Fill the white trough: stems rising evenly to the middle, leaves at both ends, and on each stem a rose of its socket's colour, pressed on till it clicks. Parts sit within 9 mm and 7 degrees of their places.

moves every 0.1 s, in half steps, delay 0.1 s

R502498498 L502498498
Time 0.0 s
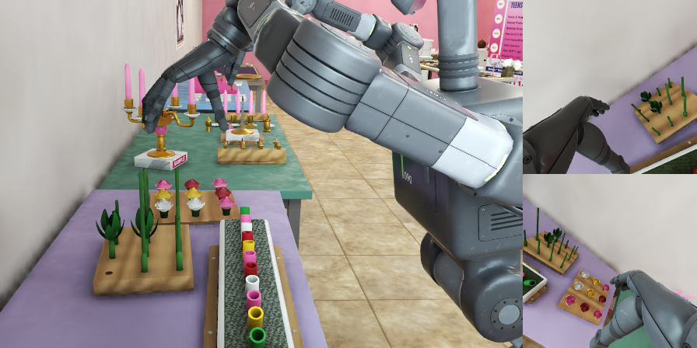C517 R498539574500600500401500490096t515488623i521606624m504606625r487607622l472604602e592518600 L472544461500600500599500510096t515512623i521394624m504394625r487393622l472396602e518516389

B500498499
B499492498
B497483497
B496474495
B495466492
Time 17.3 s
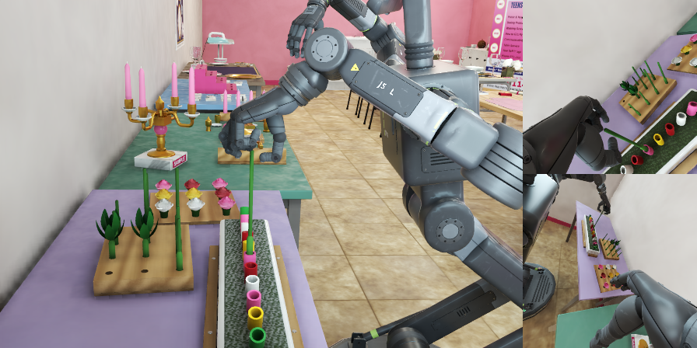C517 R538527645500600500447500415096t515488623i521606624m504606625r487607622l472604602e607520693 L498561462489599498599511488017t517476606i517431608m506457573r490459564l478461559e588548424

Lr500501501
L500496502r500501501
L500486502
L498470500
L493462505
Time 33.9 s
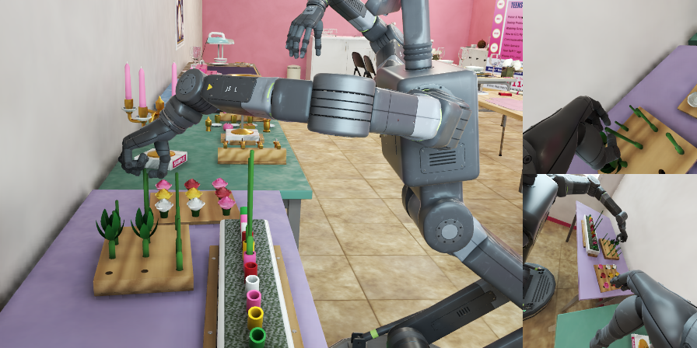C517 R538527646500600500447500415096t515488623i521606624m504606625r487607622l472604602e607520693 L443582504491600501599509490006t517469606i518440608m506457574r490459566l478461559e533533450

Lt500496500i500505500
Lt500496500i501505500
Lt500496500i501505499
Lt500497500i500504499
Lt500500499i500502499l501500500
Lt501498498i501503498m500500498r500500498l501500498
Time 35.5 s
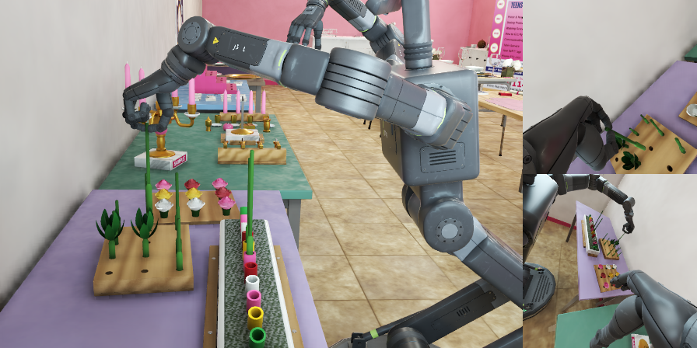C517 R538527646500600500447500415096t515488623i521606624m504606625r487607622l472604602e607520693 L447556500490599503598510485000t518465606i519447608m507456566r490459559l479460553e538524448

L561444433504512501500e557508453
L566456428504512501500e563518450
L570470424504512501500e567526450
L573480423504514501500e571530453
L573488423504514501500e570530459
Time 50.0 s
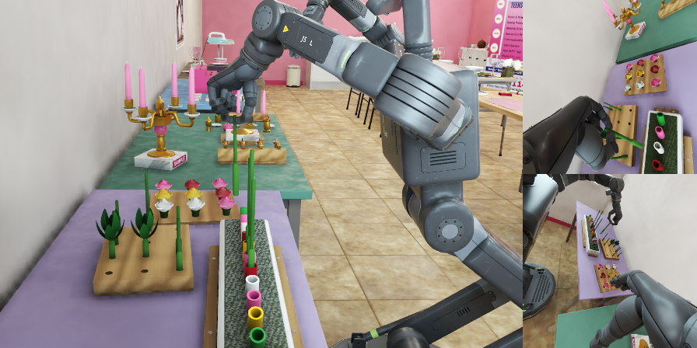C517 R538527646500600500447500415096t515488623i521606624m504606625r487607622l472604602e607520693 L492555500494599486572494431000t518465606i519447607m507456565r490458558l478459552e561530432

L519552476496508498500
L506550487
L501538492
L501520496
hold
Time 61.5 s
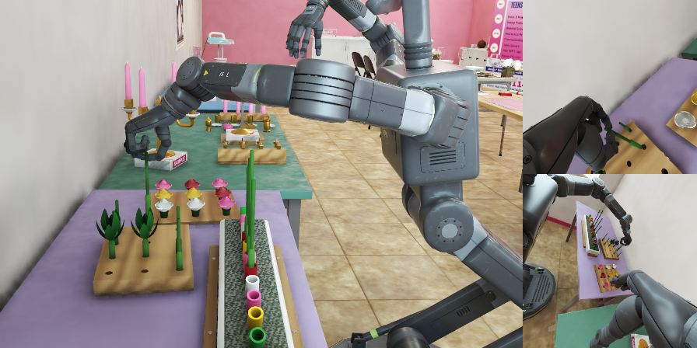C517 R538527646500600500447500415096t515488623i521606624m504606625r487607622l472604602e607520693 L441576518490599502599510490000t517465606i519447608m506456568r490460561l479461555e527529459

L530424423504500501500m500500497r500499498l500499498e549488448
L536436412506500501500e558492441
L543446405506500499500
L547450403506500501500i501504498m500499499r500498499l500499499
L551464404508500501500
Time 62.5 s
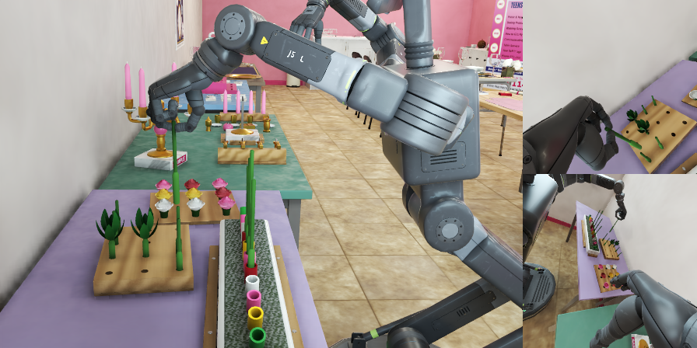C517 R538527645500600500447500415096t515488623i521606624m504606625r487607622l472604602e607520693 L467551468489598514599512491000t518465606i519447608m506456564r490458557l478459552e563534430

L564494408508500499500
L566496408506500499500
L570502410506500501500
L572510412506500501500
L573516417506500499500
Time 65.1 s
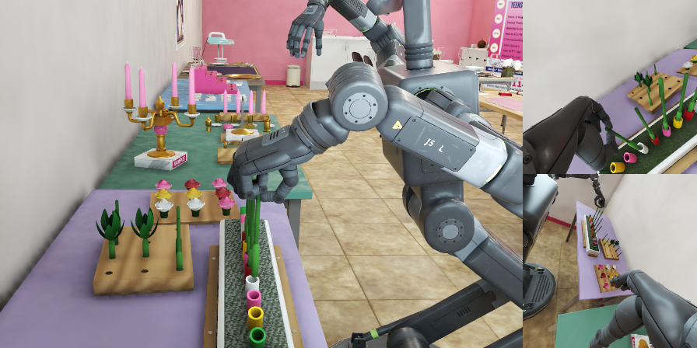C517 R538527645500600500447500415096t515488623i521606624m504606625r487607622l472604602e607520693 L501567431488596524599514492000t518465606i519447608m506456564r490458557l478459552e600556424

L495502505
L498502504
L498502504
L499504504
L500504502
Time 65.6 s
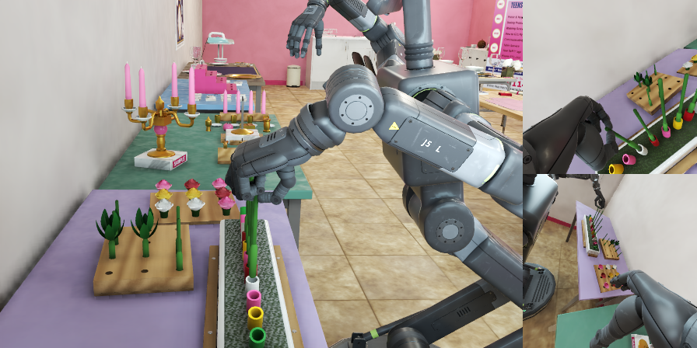C517 R538527645500600500447500415096t515488623i521606624m504606625r487607622l472604602e607520693 L500568432489597524599514492000t518465606i519447608m506455564r490458557l478459552e600556424

L500506502
L498506502
L498506504
L499508504
L500510502
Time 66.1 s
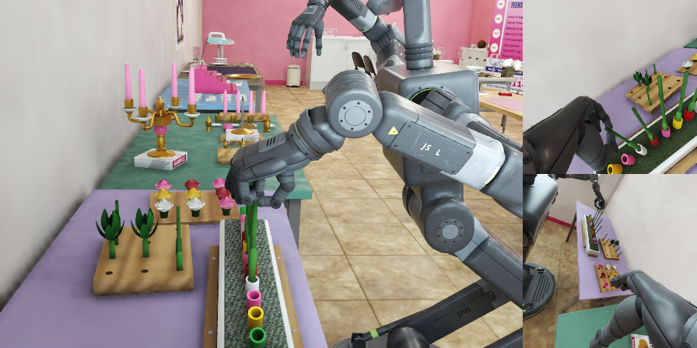C517 R538527645500600500447500415096t515488623i521606624m504606625r487607622l472604602e607520693 L500570432488596524599514492000t518465606i519447608m506455564r490458557l478459552e600556424

L500510502502500500500
L498510502
L498510500502500500500
L498510500
L500510500
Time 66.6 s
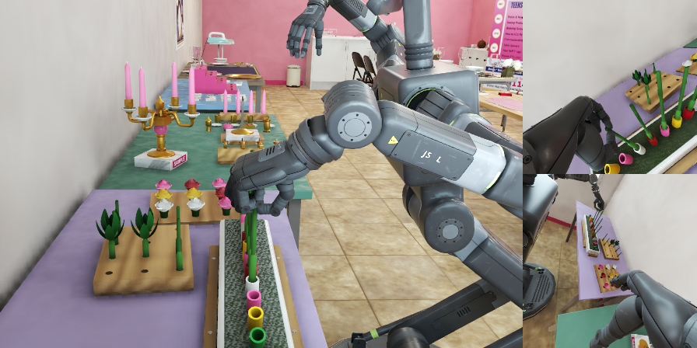C517 R538527645500600500447500415096t515488623i521606624m504606625r487607622l472604602e607520693 L500573432488596525599514493000t518465606i519447608m506455564r490458557l478459552e601556424

L500510502502500498500
L498510504
L498508504
L499508504
L500508502
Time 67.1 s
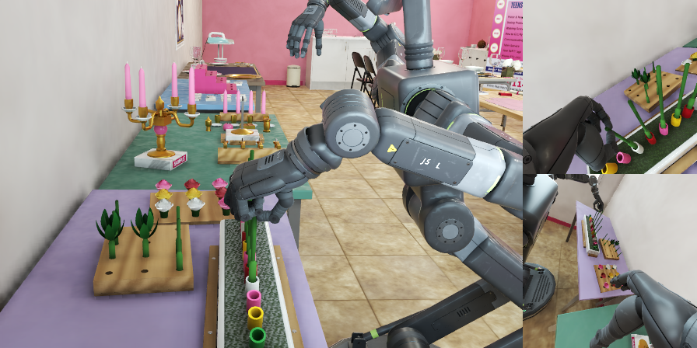C517 R538527645500600500447500415096t515488623i521606624m504606625r487607622l472604602e607520693 L500576433489596526599513493000t518465606i519447608m506455564r490458557l478459552e602556425

hold
hold
Lt501497499i501505497
hold
hold
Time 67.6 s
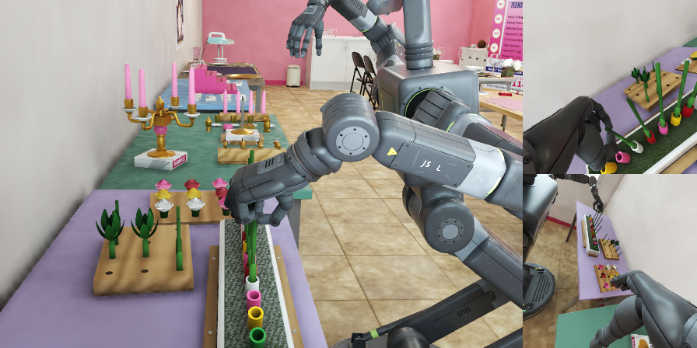C517 R538527645500600500447500415096t515488623i521606624m504606625r487607622l472604602e607520693 L500577433489596526599513493000t518465606i520448608m506455564r490458557l478459552e602557425

hold
L498498504
L495498505
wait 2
L500500500
Lt500497499i500503498
Lt500499500i500501499
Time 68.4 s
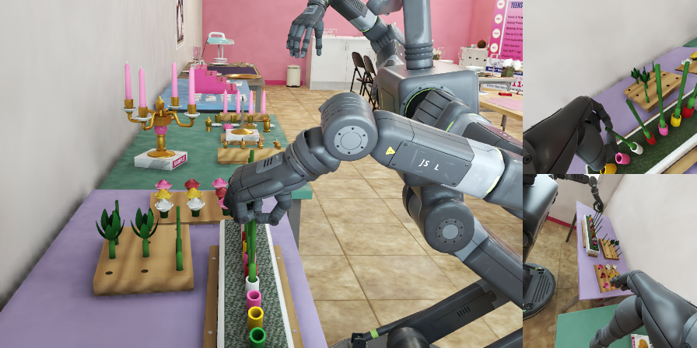C517 R538527645500600500447500415096t515488623i521606624m504606625r487607622l472604602e607520693 L499577433489596526599513493000t518465607i520448608m506456564r490458557l478459552e602556425

Lt500501500i500499500
hold
Lt500502500i500498500
Lt500503500i500498500
Lt500505500i499494500m500500501r500500501l500500501
Lt499509500i498487500m500501505r500502503l500501504
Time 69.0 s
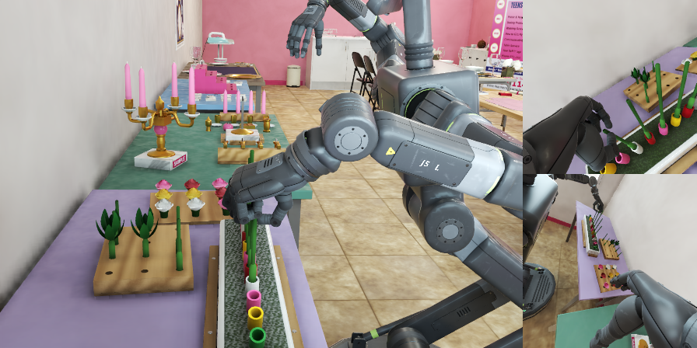C517 R538527645500600500447500415096t515488623i521606624m504606625r487607622l472604602e607520693 L499577433489596526599513493003t518468607i519445608m506455564r490458558l478459552e602556425

Lt499508501i498487500m500501507r500503504
Lt500504500m500500506r500503504
Lt500500499m500500505r500500502l501500502
Lt500499499r500500502
Lt500499500r500500502l500500502
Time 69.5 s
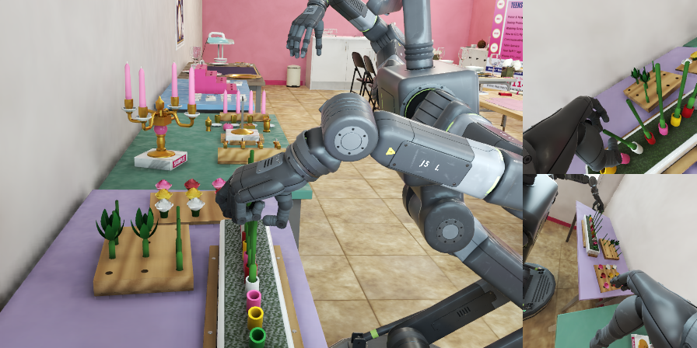C517 R538527645500600500447500415096t515488623i521606624m504606625r487607622l472604602e607520693 L499577433489596526599513493018t517476606i517431608m506457573r490461563l478460557e602556425

Lr500500502l500500502
hold
L500496500r500499501
L500494500r500499501l500501501
L498482498e492506501
L497466496
L490454499498498500500l501500500
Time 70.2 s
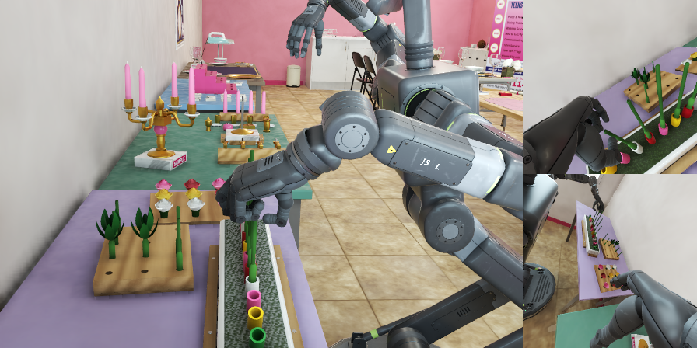C517 R538526645500600500447500415096t515488623i521606624m504606625r487607622l472604602e607520693 L499575433489596526599513493017t517475607i517431608m506457574r490460566l478461560e601557425

L481450508496492499500
L462446525496486498500
L448448544494480497500
L435458562492474497500
L432470574492470497500
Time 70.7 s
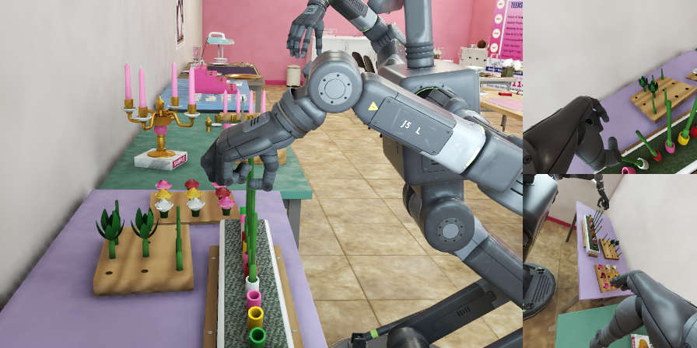C517 R538527645500600500447500415096t515488623i521606624m504606625r487607622l472604602e607520693 L492562437488597522599512502017t517475607i517430608m506457574r490460566l479461560e592551424

L435488578492468497500
L441502581490466497500
L447516580491466495500
L451526580491466495500
L457538579492466497500
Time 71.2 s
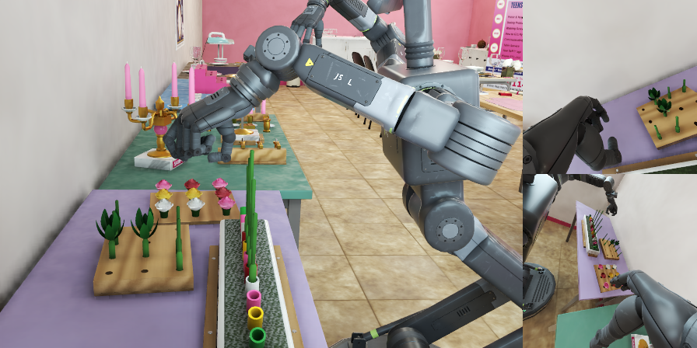C517 R538527645500600500447500415096t515488623i521606624m504606625r487607622l472604602e607520693 L476560457487599510595509530017t517475607i517430608m506457574r490460566l479461560e573540426

L463544580492466497500e416462540
L468552578492466497500e409466549
L470556577492468497500
L477564572493472495500
L482564564494476497500
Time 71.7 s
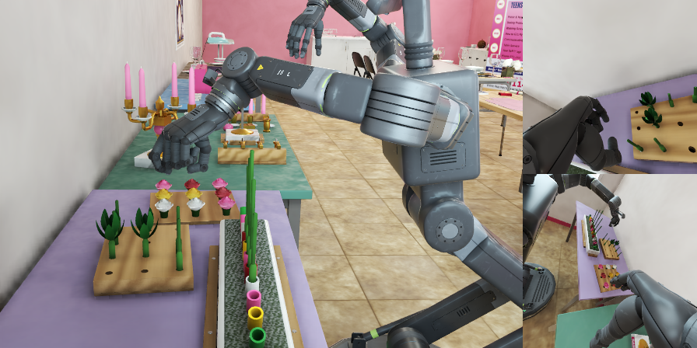C517 R538527646500600500447500415096t515488623i521606624m504606625r487607622l472604602e607520693 L465573477489599499582510557017t517475607i517430608m506457574r490460566l479461560e549532437

L489558553496480498500
L493550539496486499500
L497540522498492500500e472502527
L501530508500496500500e486502514
L502514502e496506503
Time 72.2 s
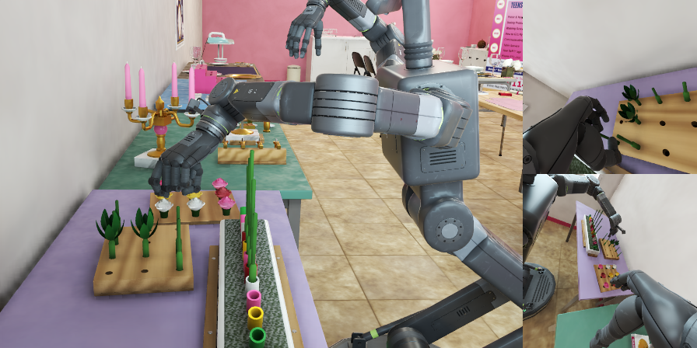C517 R538527646500600500447500415096t515488623i521606624m504606625r487607622l472604602e607520693 L462588490492599493572511568017t517475607i517430608m506457574r490460566l479461560e534533449

L502506500
hold
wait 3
L502498496
L504498497
hold
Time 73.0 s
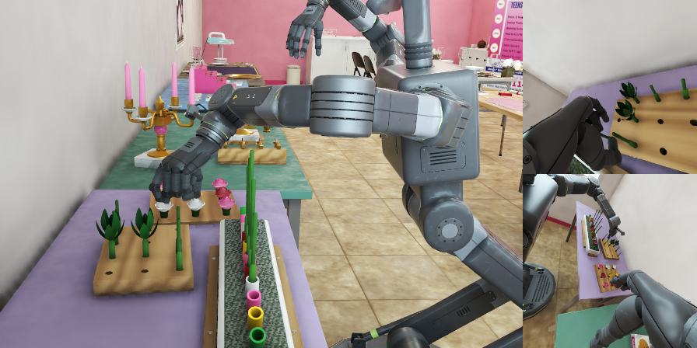C517 R538527646500600500447500415096t515488623i521606624m504606625r487607622l472604602e607520693 L462591490492599493572511569017t517475607i517430608m506457574r490460566l479461560e534534449

hold
hold
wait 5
L500514498t500496500i500505500
L501528496500500498500t500495500
L502532496i500505500
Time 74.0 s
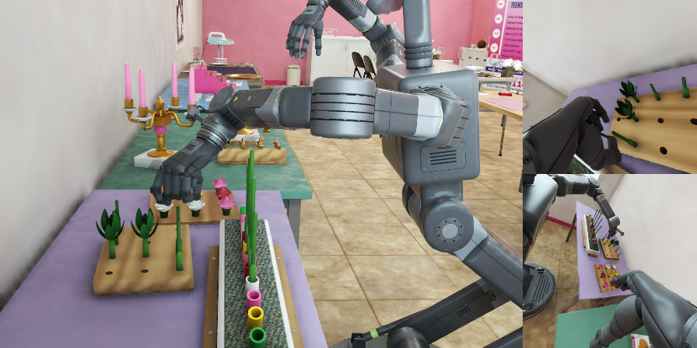C517 R538527646500600500447500415096t515488623i521606624m504606625r487607622l472604602e607520693 L463593490492599493572510569014t517473607i517433608m506457574r490460566l479461560e534534449

L502526498i501506500
L502514498i501506500
Lt501498500i501506500
Lt500497500i500506500
Lt500496500i500506500
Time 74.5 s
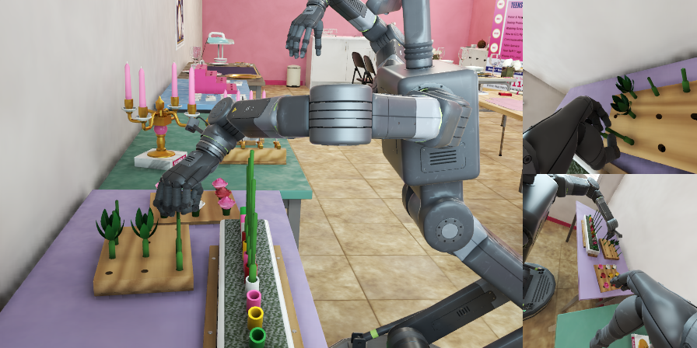C517 R538527646500600500447500415096t515488623i521606624m504606625r487607622l472604602e607520693 L463597490493600493572510569004t518469607i518443608m506457574r490460566l479461560e533537449

Lt500496500i501506500
Lt500496500i501505499
Lt500501499i500501499
Lt500499498i500503498m500500499r500500499l500500499
Lt501497497i501504497m500500497r500500497l500500497
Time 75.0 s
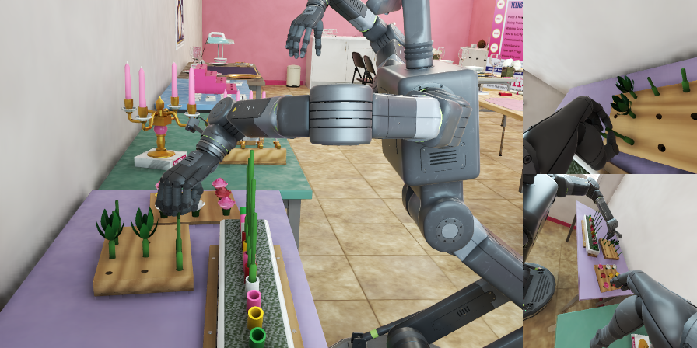C517 R538527646500600500447500415096t515488623i521606624m504606625r487607622l472604602e607520693 L463597490493600493572510569000t517467607i519447608m506457574r490460566l479461559e533537449

L502496500
L502480500t501496499i501504498m500500497r500500497l501500497
L500462500500502500500t500497499m500500497r500500497
L502442498500506498500m500500497l500500498e511472495
L506432501498512498500m500500497r500500497l500500498e515464494
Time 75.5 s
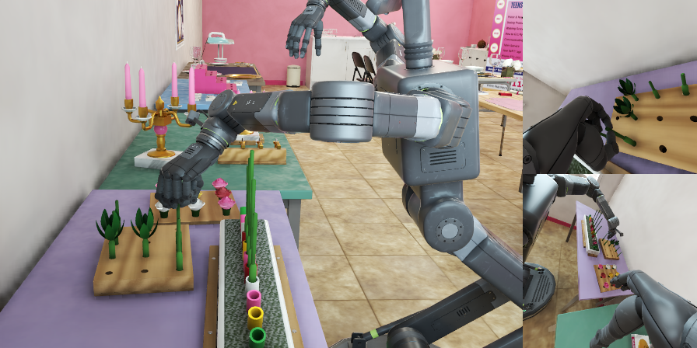C517 R538527646500600500447500415096t515488623i521606624m504606625r487607622l472604602e607520693 L463592490493600493573510568000t518465606i519448608m506456569r491460561l479461555e533536449

L513432508497522496500
L521442513495530493500m500500497r499499498l500499498
L523450513493534495500
L522458515493534495500
L522464515493534493500m500499499r500498499l500499499
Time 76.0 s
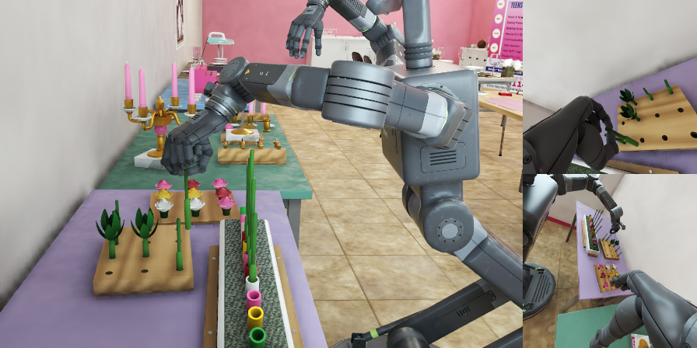C517 R538527646500600500447500415096t515488623i521606624m504606625r487607622l472604602e607520693 L467577493495599490587509548000t518465606i519448608m507456565r490459558l478460553e538529446

L524466517495536493500
L524468517495536493500
L524472515495534493500
L526474517495534493500e517486492
L526474517493534495500
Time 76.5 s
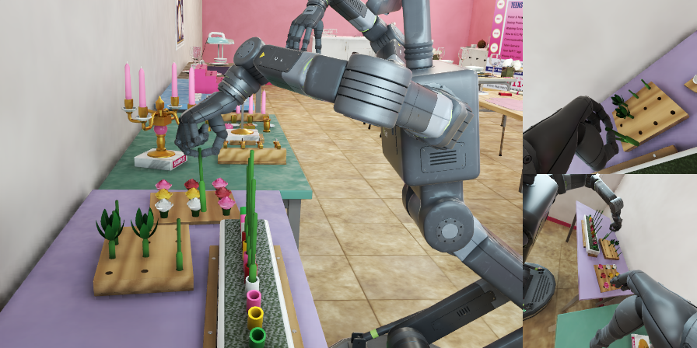C517 R538527646500600500447500415096t515488623i521606624m504606625r487607622l472604602e607520693 L473569497497599485598505517000t518465606i519448608m507456564r490458557l478459552e543527443

L528476520493534495500
L528478520495534493500
L530482520495536493500
L530484520493536493500
L532486520493534493500
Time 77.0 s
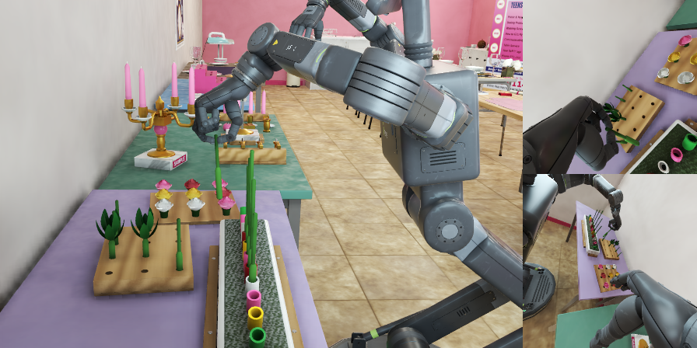C517 R538527646500600500447500415096t515488623i521606624m504606625r487607622l472604602e607520693 L480563503497598480599500484000t518465606i519448608m507456564r490458557l478459552e547525441

L535488523495534493500
L539494523495534493500
L541502523495534493500
L540514521495532493500e509500493
L538528515495530493500
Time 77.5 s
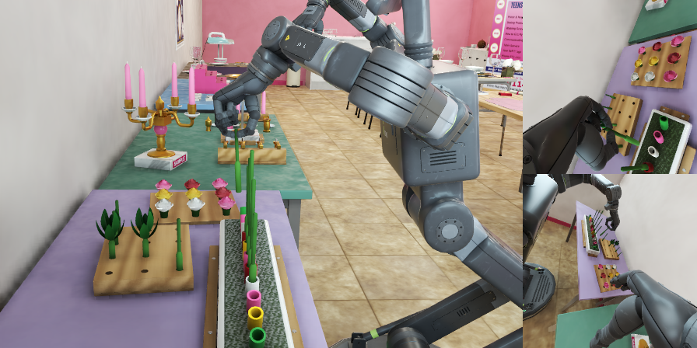C517 R538527646500600500447500415096t515488623i521606624m504606625r487607622l472604602e607520693 L490562509495597475589492455000t518465606i519448608m507456564r490458557l478459552e549525440

L528540504495524495500
L515550492496516498500
L504546486500508498500
L502536488
L501518492
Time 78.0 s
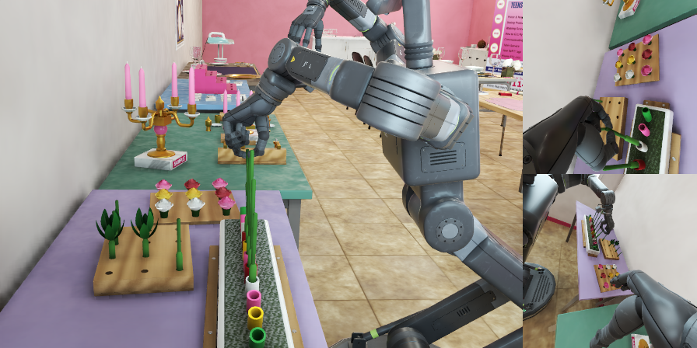C517 R538527646500600500447500415096t515488623i521606624m504606625r487607622l472604602e607520693 L495573508494596473580488441000t518465606i519448608m507456564r490458557l478459552e551529437

hold
hold
hold
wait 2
L498500500
hold
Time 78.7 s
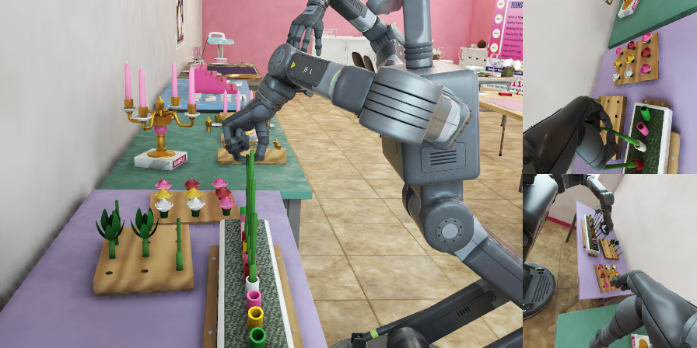C517 R538527646500600500447500415096t515488623i521606624m504606625r487607622l472604602e607520693 L495575508494596473580488441000t518465606i519448608m507456564r490458557l478459552e552531436

hold
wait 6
L500498498
L499500496
L497500494
L497502494
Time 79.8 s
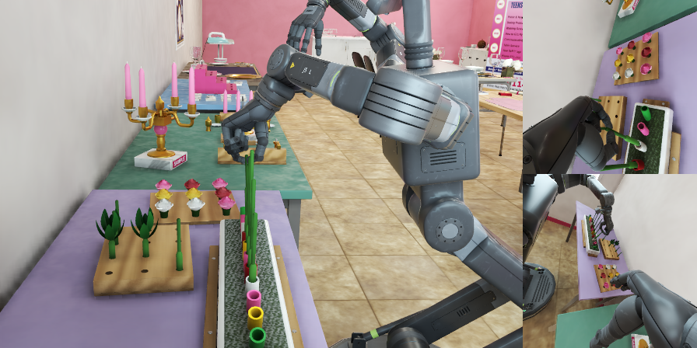C517 R538527646500600500447500415096t515488623i521606624m504606625r487607622l472604602e607520693 L494575507494596473580488441000t518465606i519448608m507456564r490458557l478459552e552531436

L497502494
L499502496
L501504496
L500504498
L500504498
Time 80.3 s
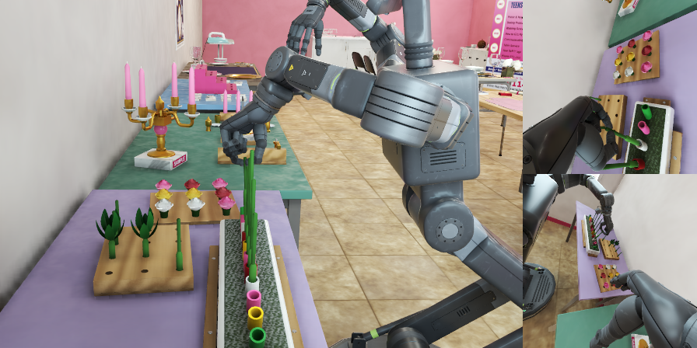C517 R538527646500600500447500415096t515488623i521606624m504606625r487607622l472604602e607520693 L494576507494596473580488441000t518465606i519448608m507456564r490458557l478459552e552531435

L500506498
L501508496
L501508496
L502508496498500502500
L504510497
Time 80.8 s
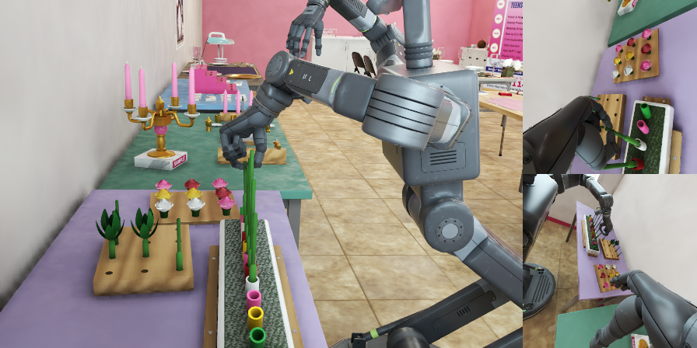C517 R538527646500600500447500415096t515488623i521606624m504606625r487607622l472604602e607520693 L494579506494596473580488441000t518465606i519448608m507456564r490458557l478459552e553533435

L504510497498500502500
L502510498
L502510498499502504500
L504510499
L504508497498500502500
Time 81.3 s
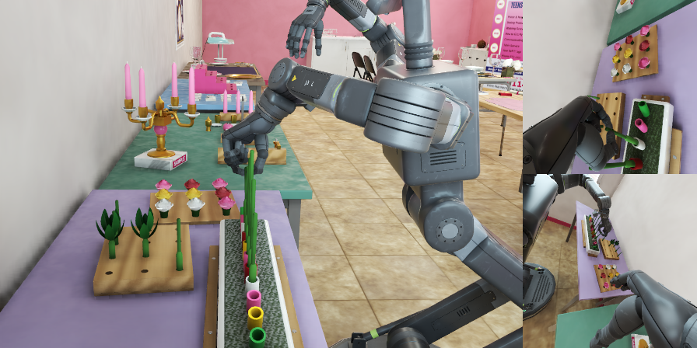C517 R538527646500600500447500415096t515488623i521606624m504606625r487607622l472604602e607520693 L494581505492595471580489441000t518465606i519448608m507456564r490458557l478459552e553534435

L501508496
L501510496
L501510496
L501506496
L501502496
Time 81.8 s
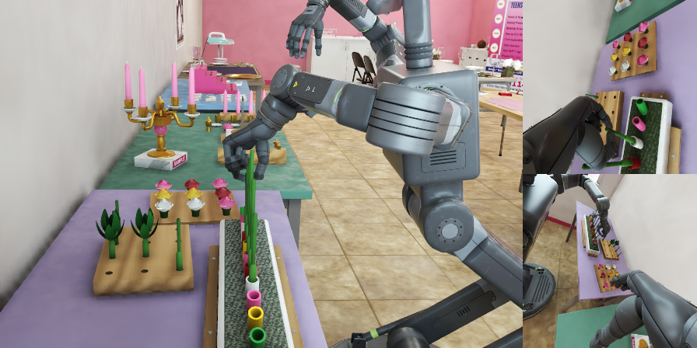C517 R538527646500600500447500415096t515488623i521606624m504606625r487607622l472604602e607520693 L495584505492595471580489441000t518465606i519448608m507456564r490458557l478459552e554535434

hold
hold
hold
Re500500500 Le504488501
Le506472503
L500498500e505466505
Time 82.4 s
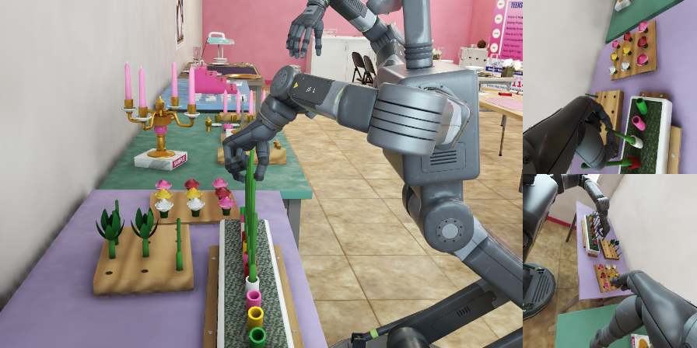C517 R538527646500600500447500415096t515488623i521606624m504606625r487607622l472604602e607520693 L495585504492595471580489441000t518465606i519448608m507456564r490458557l478459552e554534434

Le505468505
Le507464505
Le507460509
Lt501497499e509456509
Le507464509
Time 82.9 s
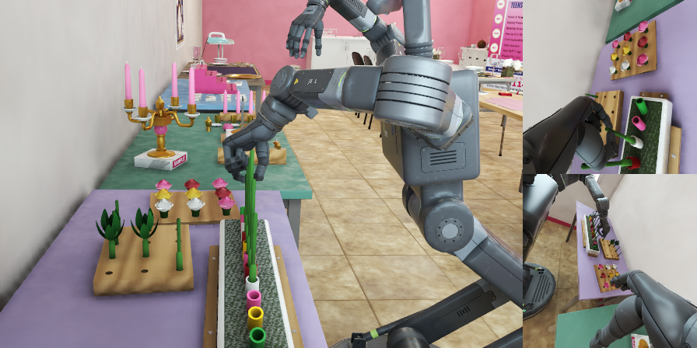C517 R538527646500600500447500415096t515488623i521606624m504606625r487607622l472604602e607520693 L495584504491595471580489441000t518465606i519448608m507456564r490458557l478459552e556525436

hold
hold
hold
Lt500498499i500503498
Lt500499500i500501500
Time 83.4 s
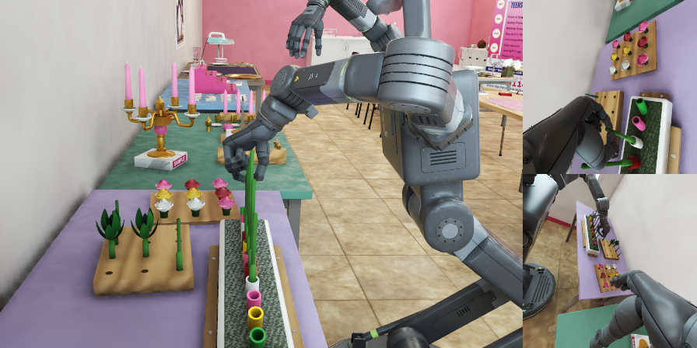C517 R538527646500600500447500415096t515488623i521606624m504606625r487607622l472604602e607520693 L495584504491595471580489441000t518465606i519448608m507456564r490458557l478459552e556520437

Lt500501500i500499500
Lt500502500i500498500e498508498
Lt500503500
Lt500503500i500498500
Lt499506500i499490500m500501503r500500502l500500502
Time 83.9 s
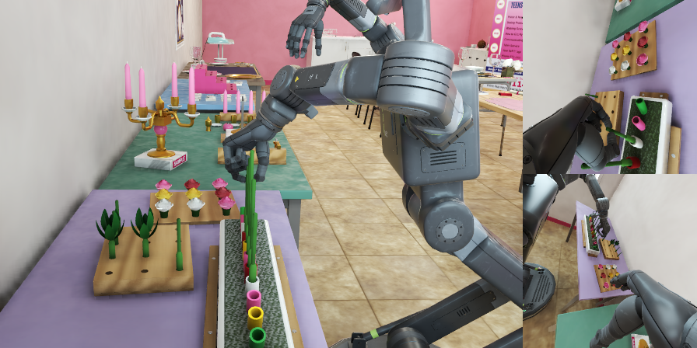C517 R538527646500600500447500415096t515488623i521606624m504606625r487607622l472604602e607520693 L495584504491595470580489441003t518468606i519445608m507456564r490458557l478459552e556521436

Lt499510501i498486500m500500506r500501504l500500503
Lt499507501i498489499m500500506r500501504l500501503
Lt500502499m500500506r500500504
Lt500498499l501502503
Lm500500503r500500502
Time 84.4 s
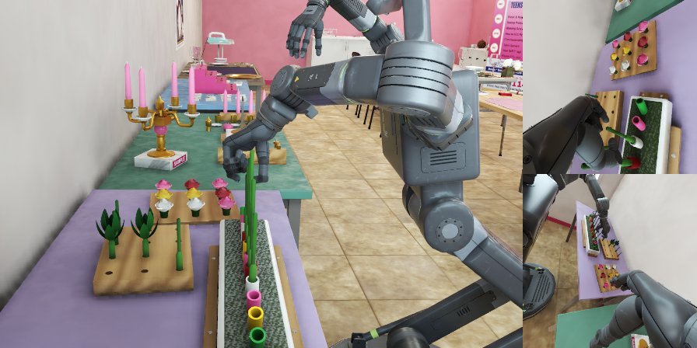C517 R538527646500600500447500415096t515488623i521606624m504606625r487607622l472604602e607520693 L495584504491595471580489441018t517477607i517431608m507456572r490458562l478460555e556521436

Lr500500502l501501503
L500498500
Lr500501501e499510496
Lr500501501l500500501
L502492500e499512496
L501476506e496506499
